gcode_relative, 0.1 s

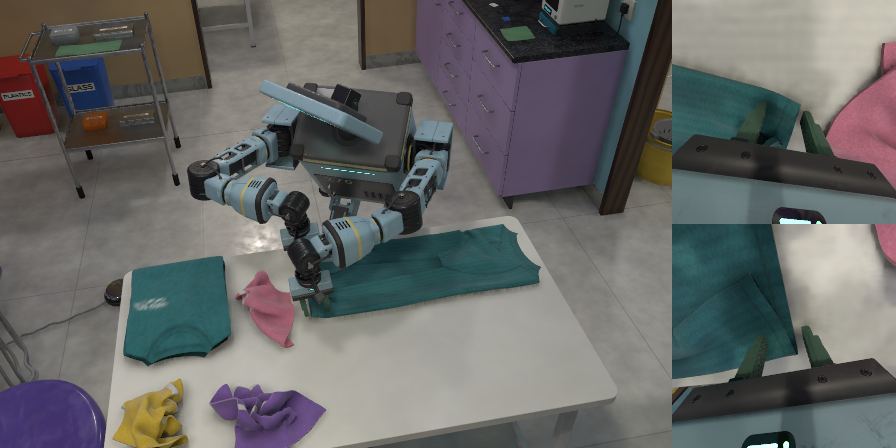R 453 -64 819, -4 8 -100, 42 -91 -9, 49. L 632 24 817, -4 8 -100, 42 -90 -9, 49. Base. Camera 1771 465 2172, -72 -23 -65, -27 96 -5

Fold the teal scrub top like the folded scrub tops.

T2 G91 G1 X0.1 Y0.0 Z-1.1
